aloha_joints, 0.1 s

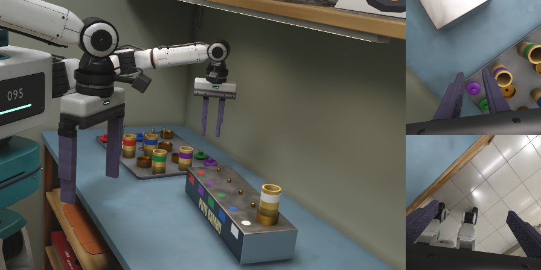R joints 149 19 -135 97 -35 74 -133, 424 -121 260, 0 0 -100, 0 -100 0, 128. L joints 105 87 -91 75 85 -104 -80, 364 638 159, -1 3 -100, -93 -38 0, 33. Torso joints 373. Base. Camera 911 -870 637, -34 89 -29, 92 38 9
[1.838, 1.514, -1.593, 1.311, 1.488, -1.817, -1.398, 0.26, 2.601, 0.327, -2.360, 1.701, -0.618, 1.291, -2.322, 1.00, 0.373, 0.000, 0.000, 0.000]

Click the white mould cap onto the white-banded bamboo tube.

[1.831, 1.661, -1.561, 1.353, 1.503, -1.823, -1.387, 0.26, 2.602, 0.327, -2.360, 1.702, -0.619, 1.291, -2.321, 1.00, 0.373, 0.000, 0.000, 0.000]
